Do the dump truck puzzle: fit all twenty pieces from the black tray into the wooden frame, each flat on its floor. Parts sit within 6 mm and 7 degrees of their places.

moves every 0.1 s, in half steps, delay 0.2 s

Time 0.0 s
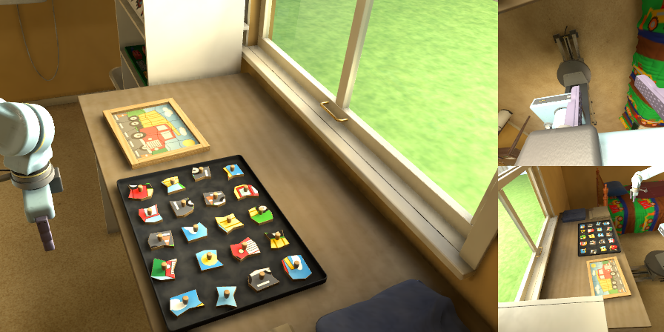C537 R416658412500600500540500408072e338579415

hold
B503500500
B512500500
B524500500
B537500500
B547500500
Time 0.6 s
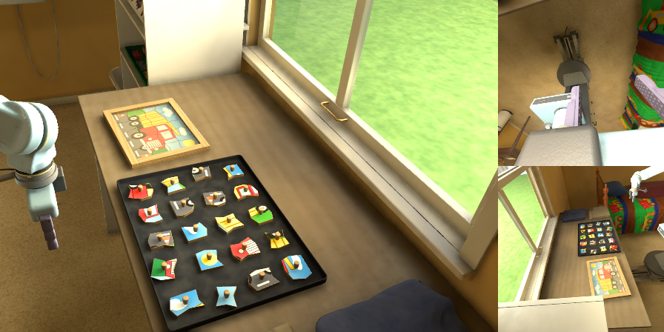C537 R419658413500600500540500408072e340579416

B553500500
B559500500
B562500500
B562500499
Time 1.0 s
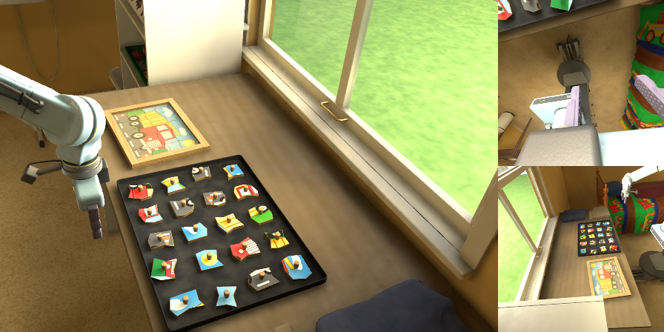C537 R438658421500600500540500408072e357579424

B559500499
B555500500
B548500500
B539500500
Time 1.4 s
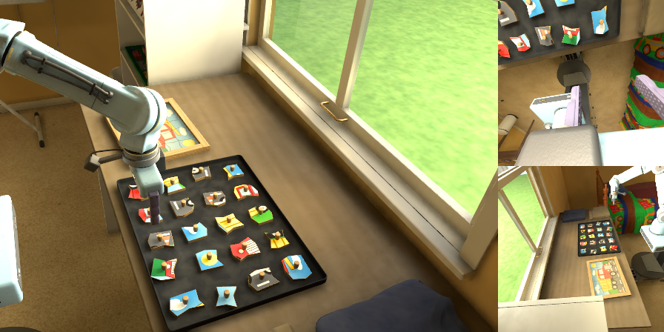C537 R462658432500600500540500408072e382579435

B528500500
B515500500
hold
hold
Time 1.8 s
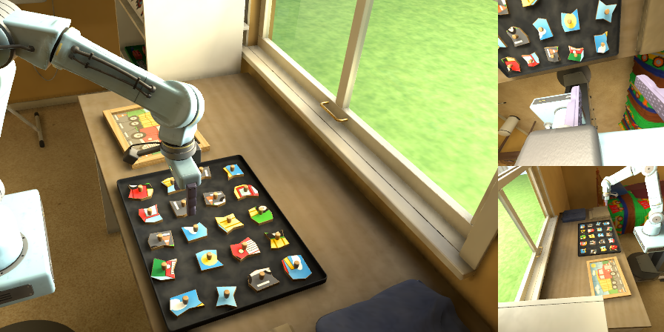C537 R477658439500600500540500408072e398579442

hold
hold
hold
R504514506500500500460
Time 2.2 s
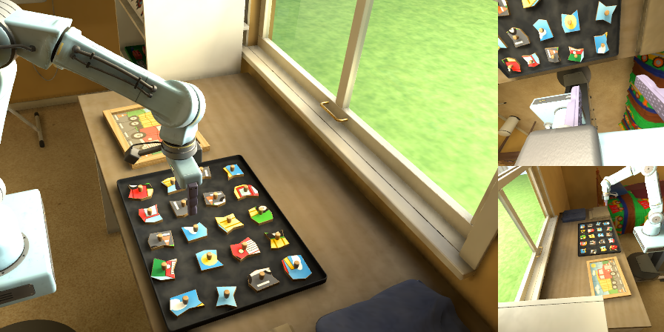C537 R477658439500600500540500408072e399579442

R510534514500500500460
R516558522500500500460
R520576528500500500464
R525586533
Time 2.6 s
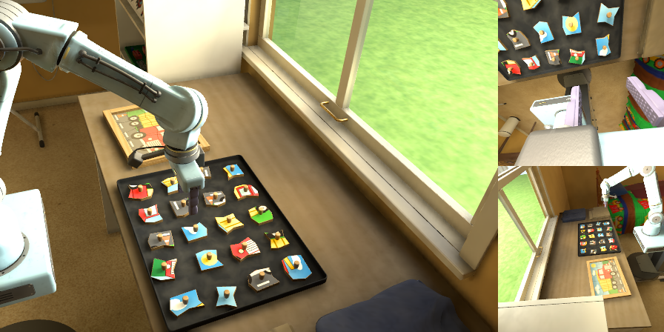C537 R478663441500600500540500408055e401580443

R526590536500502500500
R526592536
R528596536500502500500
R525592533
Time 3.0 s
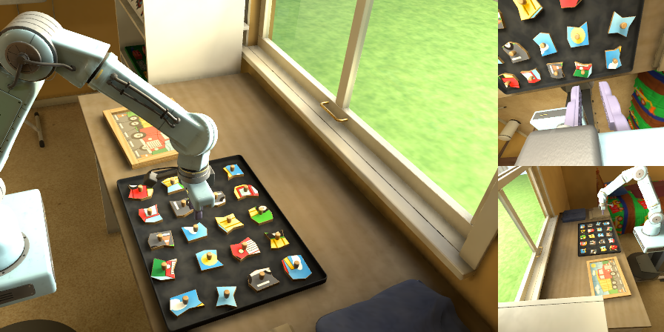C537 R483682448500600500539500408025e413586446

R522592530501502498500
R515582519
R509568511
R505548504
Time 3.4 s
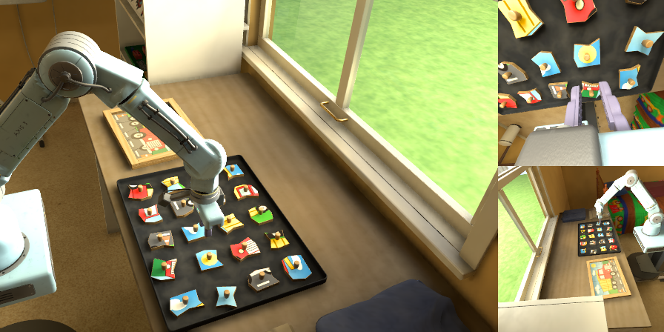C537 R489705455500600500538500408025e429597450

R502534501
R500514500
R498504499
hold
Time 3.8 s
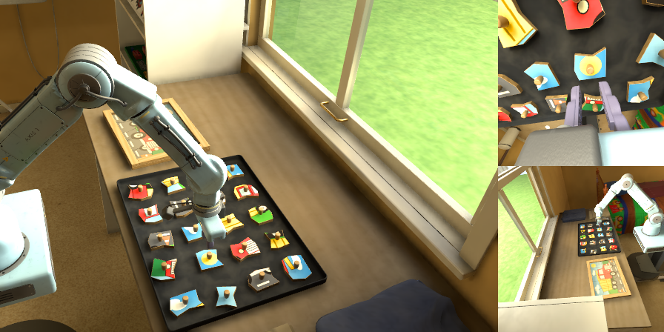C537 R489712456500600500538500408025e433601451

hold
R511512531
R521526559499502502500
R516540547
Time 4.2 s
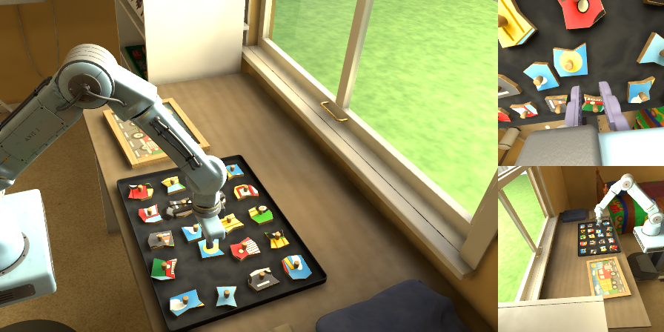C537 R490713456500600500538500407025e433601451

R506542513
R501538498
R501530498
R501520498
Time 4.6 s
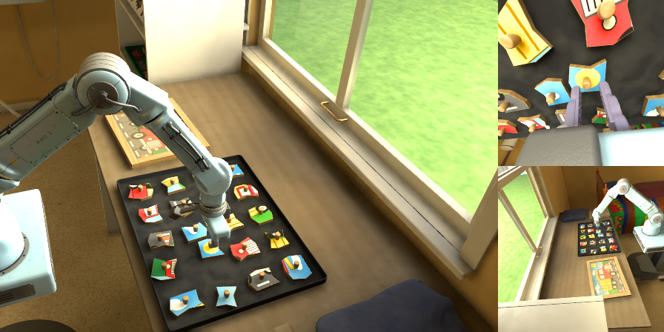C537 R492721464499600500537500407025e438608457

R501512496
R501506498
hold
hold
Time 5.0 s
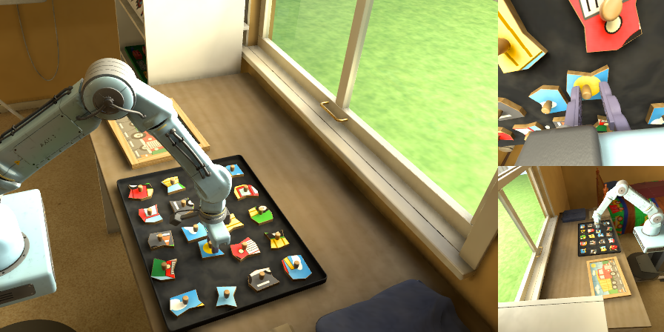C537 R492725463499600500537500407025e440610457

R500500500500500500485
hold
hold
hold
hold
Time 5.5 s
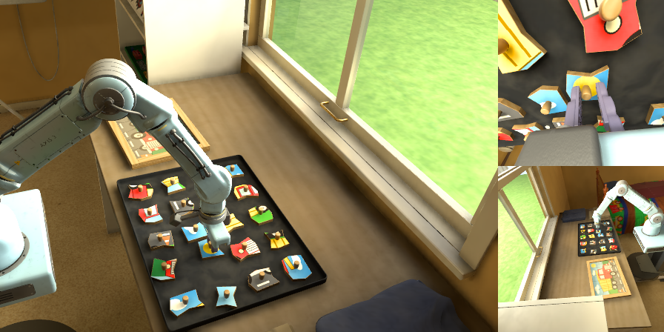C537 R493725463499600500537500407015e441611457

hold
R500500500500500500496
hold
hold
hold
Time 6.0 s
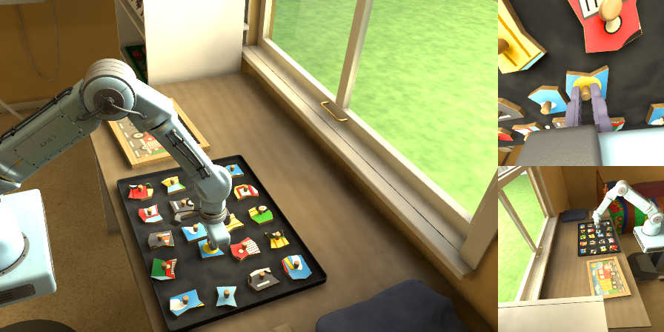C537 R493725463499600500537500407013e441611457

hold
R500484500
R499464504
R493446523500494500500
R489440547500486500500
R483454572500472500500
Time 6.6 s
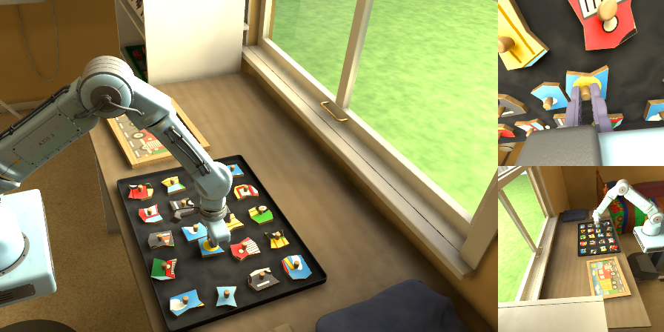C537 R492721463499600500537500407013e439608456

R477472591500458500500
R474488599500452500500
R474494601500450500500
R476500601500450500500
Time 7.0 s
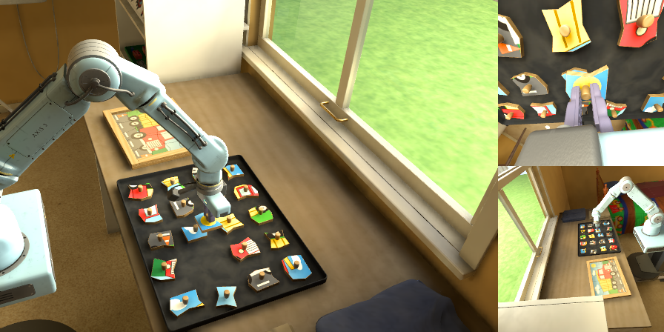C537 R489712478499600500555500417013e432603462

R475500603500448500500
R474500601500448500500
R474500601502448501500
R476500601502450501500
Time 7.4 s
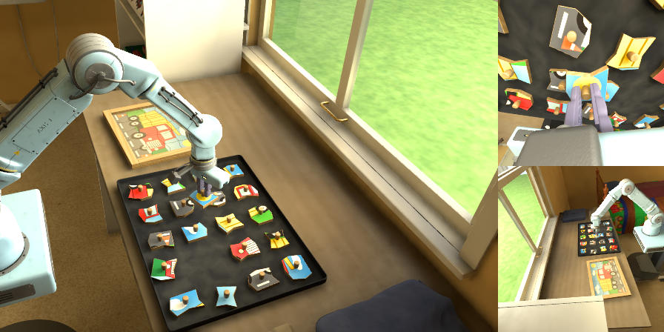C537 R483711500500600499582500443013e431604471

R476500600500450500500
R476500601501448498500
R476500600500448500500
R478500600500450500500
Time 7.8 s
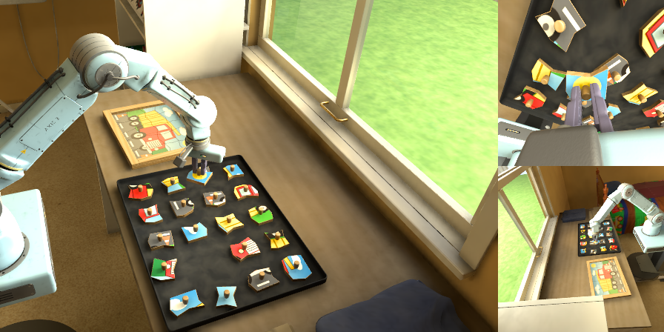C537 R478711523499600500598501479013e430608480

R478500600500450500500
R478500602500448500500
R478500600502450501500
R478502600502454501500
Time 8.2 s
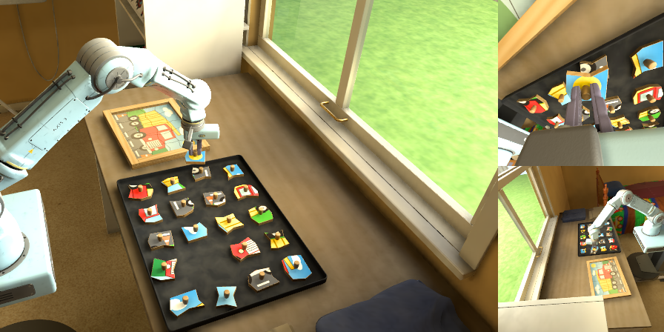C537 R473711545500600499598501519013e430616491

R479504596500460500500
R481508584500474500500
R484514568501488498500
R490516543
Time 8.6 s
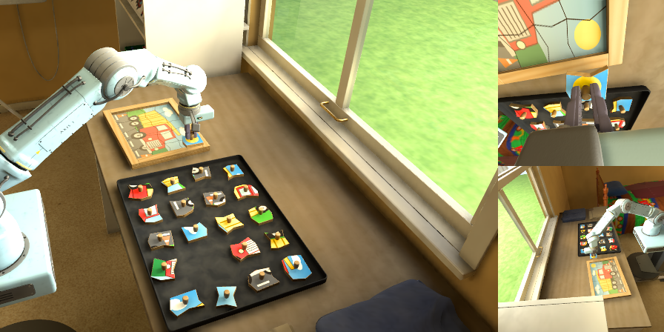C537 R468711566499600499586501551013e429627503

R495518522
R500512506502500501500
R499508502
hold
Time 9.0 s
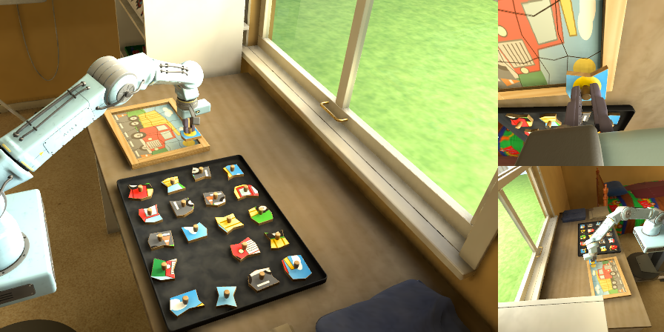C537 R466715577500600499583500556013e427636511

hold
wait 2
R497502501
R495506503
R492508504497502501500
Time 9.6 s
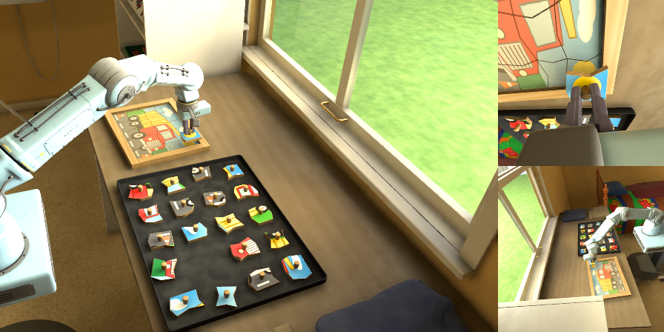C537 R466716577500600500583500556013e427636511

R492508506
R494510504
R497510501
R500512500
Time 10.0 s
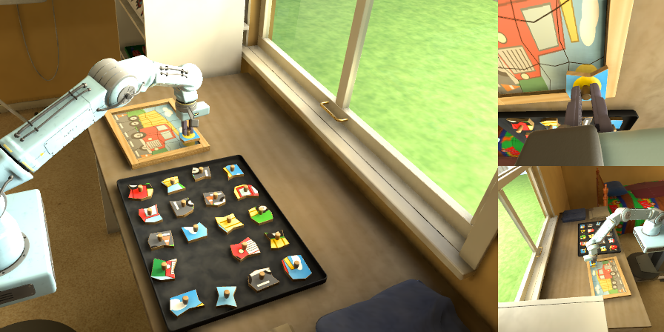C537 R464717578499600499583501555013e426637512

R500512500
R500510500
R500510500
R503510499
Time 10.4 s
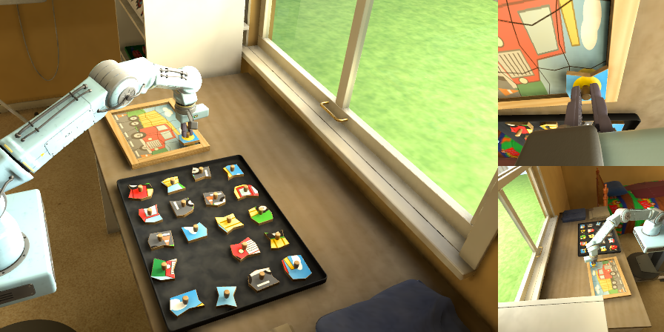C537 R464720578499600499583501555013e426639512

R504510499
R505508497
R503506499
R502504501
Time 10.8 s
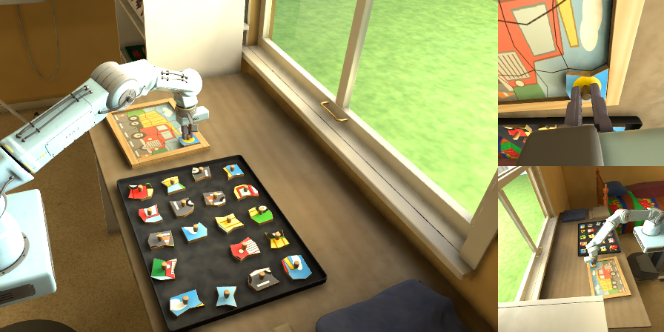C537 R464722578499600499583501555013e427640513

hold
R500502500
hold
hold
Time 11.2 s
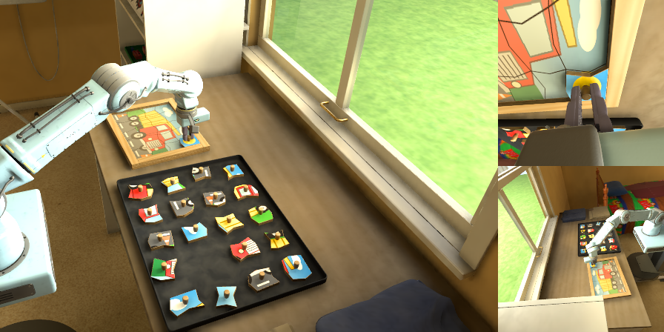C537 R465723578500600499583501555013e427641513

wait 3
R499502497
hold
hold
R500500500500500500512
hold
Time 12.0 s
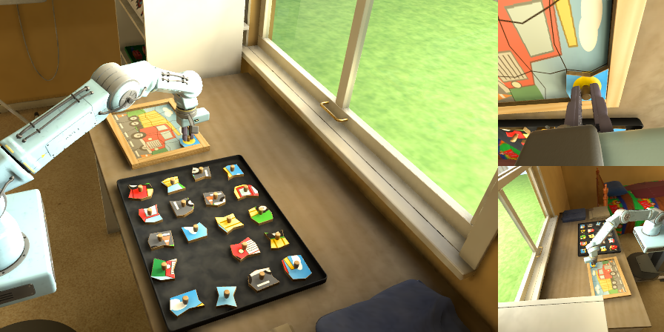C537 R465723578500600499583501556013e427640513

R500500500
hold
hold
R498496499
R496490499
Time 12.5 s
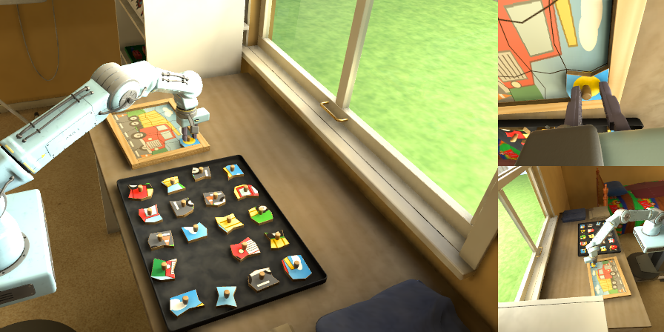C537 R465723578500600499583501556025e427640512

R499478497
R501466496
R513458479500504500500
R528456452500506500500
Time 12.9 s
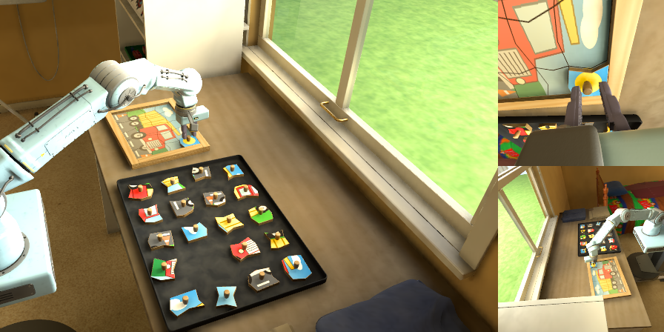C537 R464720577500600499583501555025e427638512

R546466431502516501500
R554480419504526501500
R555494413503532503500
R555498413501532503500
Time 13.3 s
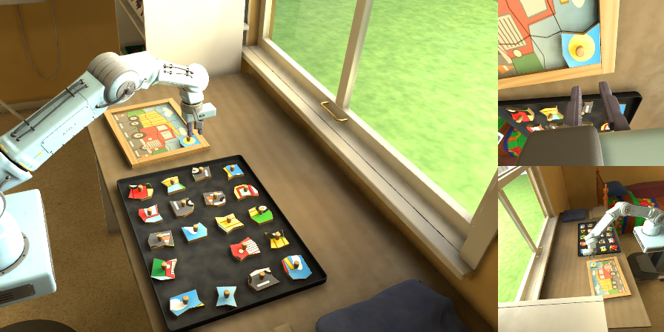C537 R473711564499600501589500545025e431628501

R557500413502534501500
R558500412504534501500
R555500413504534501500
R558500412504534501500
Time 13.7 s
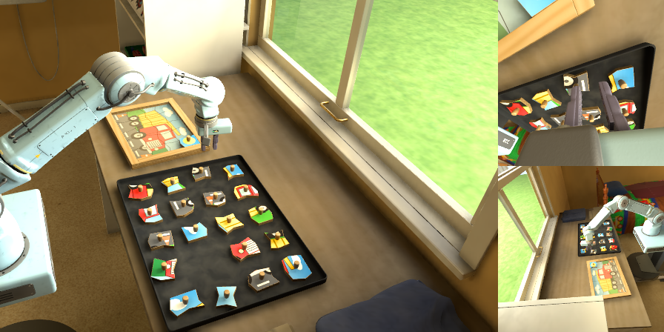C537 R484711547499600503597501524025e435624492

R557498415503534499500
R557500413503534499500
R555502415504532499500
R558500412504532499500
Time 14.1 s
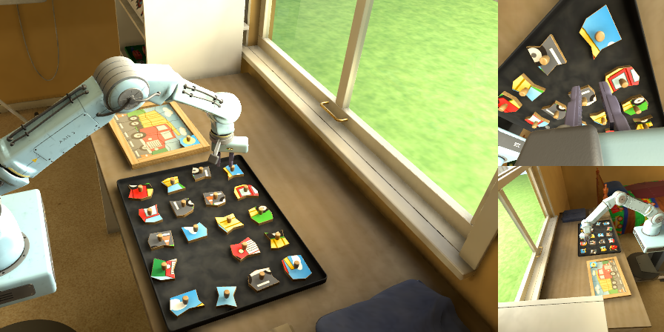C537 R496711528500600506600500498025e440621480

R557500413503534499500
R557500413503534499500
R557500413503534499500
R557500413503534499500
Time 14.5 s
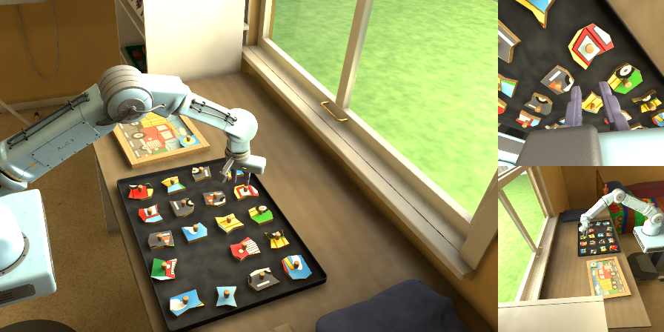C537 R509711508502600508596500473025e444621470

R559500414503534499500
R560500412503532499500
R560500412503532497500
R557500413503534497500
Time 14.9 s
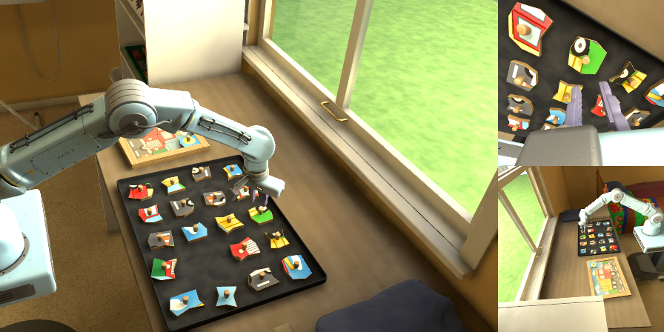C537 R522711489505599509586500449025e449624461

R558500412503534497500
R560502412503534499500
R560506412503532499500
R556510417501528496500
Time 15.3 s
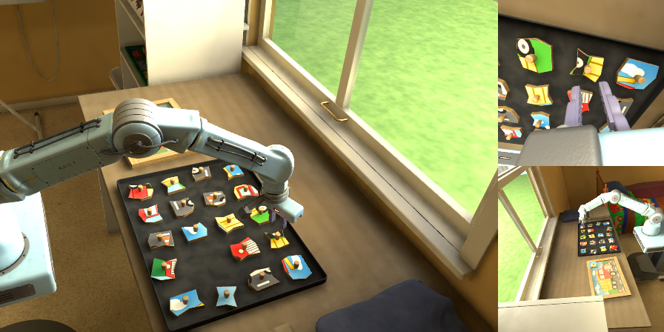C537 R535711470510599510571500429025e453630452

R549520427501520496500
R538532441501510498500
R524538466500504500500
R511532485
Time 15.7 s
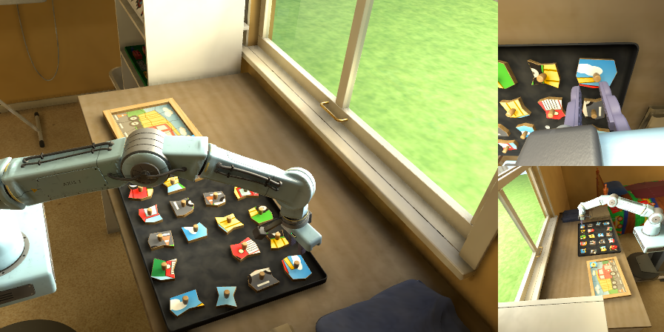C537 R546714453513599509557500418025e459642445

R503520497
hold
hold
hold
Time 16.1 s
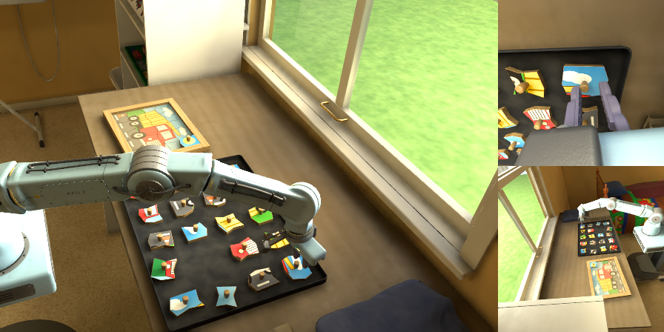C537 R548720449513599509556500417025e462651442

hold
R494504504
R491508508500498500500
R494516506
R500524500
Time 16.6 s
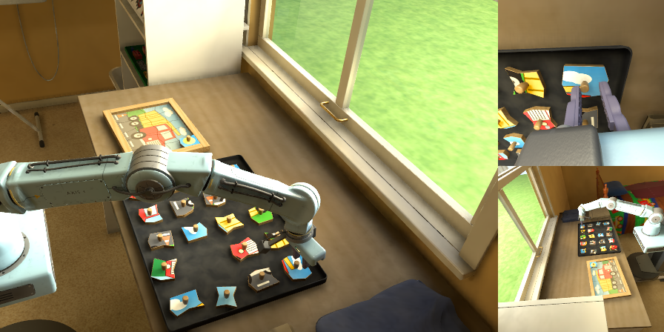C537 R547720449513599509556500417025e461650442

R501522498
R503514497
hold
R501502498
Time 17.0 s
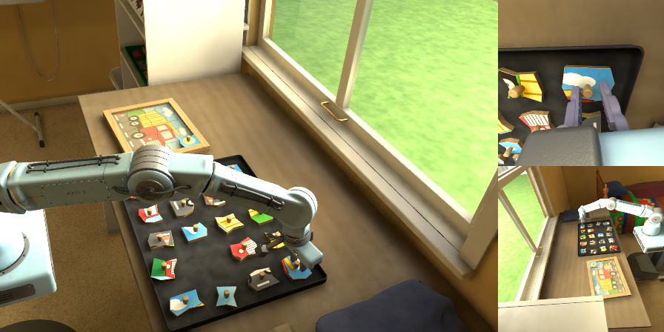C537 R547725450513599509557500418025e462651442

hold
hold
R500500500500500500485
hold
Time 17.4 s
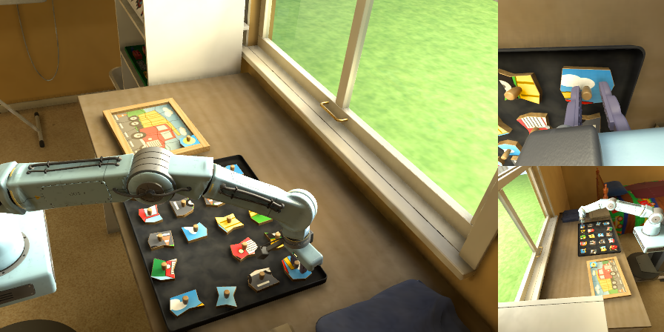C537 R547725450513599509557500418025e462652442

hold
hold
hold
hold
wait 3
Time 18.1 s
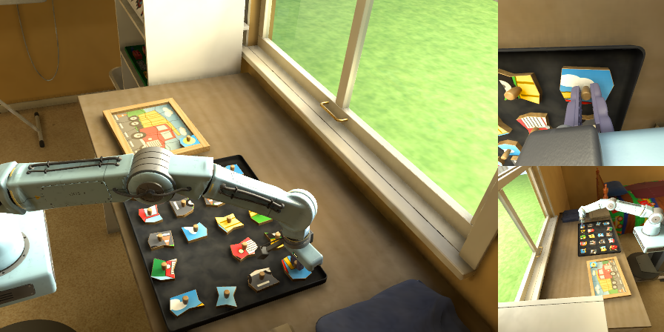C537 R547725450513599509557500418013e462652442

R500500500500500500496
hold
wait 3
R500482500
R498460506
